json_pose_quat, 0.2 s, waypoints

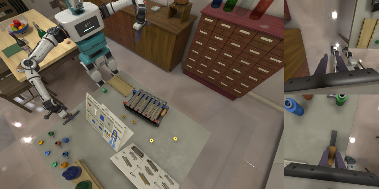R 450 -588 14, 0 0 -100, -100 -8 0, 21. L 434 283 312, -20 -5 -98, 24 -97 0, 33. Base. Camera 1179 -364 986, -39 33 -86, 71 71 -5
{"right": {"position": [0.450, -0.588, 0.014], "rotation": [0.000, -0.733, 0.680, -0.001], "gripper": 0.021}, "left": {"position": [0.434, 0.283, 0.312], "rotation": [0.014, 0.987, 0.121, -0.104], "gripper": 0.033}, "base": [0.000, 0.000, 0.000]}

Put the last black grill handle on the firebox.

{"right": {"position": [0.449, -0.584, 0.035], "gripper": 0.000}}
